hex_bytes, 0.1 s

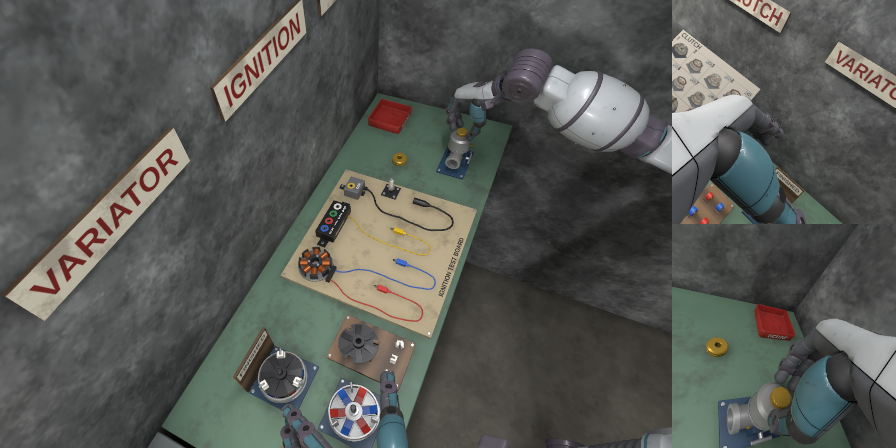R 296 790 872, -2 100 -1, -49 0 87, 34, tips 22 30 153, 34 85 154, 9 85 154. L -33 606 137, -31 47 83, 94 3 34, 119, tips 21 13 152, 30 -130 154, 6 -130 154. Base. Camera 921, -5 81 58, 100 7 0

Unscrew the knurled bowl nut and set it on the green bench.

8008008007FD802A1CC6A8008008008008008008007F3800800800800800800800000800800800800800800800800800800800800
